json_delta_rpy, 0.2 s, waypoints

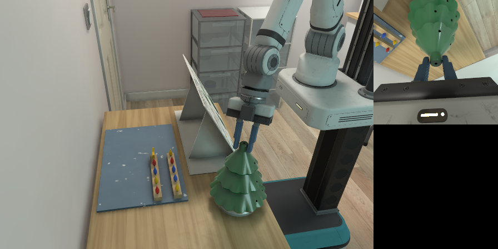R 480 377 1012, 21 29 -93, -81 58 0, 26. Base. Camera 732 964 1494, -14 -82 -56, -99 17 0

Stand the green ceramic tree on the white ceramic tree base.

{"arm": {"position": {"x": -2.4, "y": -2.3, "z": 0.0}, "rotation": {"roll": 0.4, "pitch": -0.2, "yaw": 0.0}, "grip": 0.34}, "base": {"forward": 0.2, "left": 0.0, "turn_left": 0.0}}
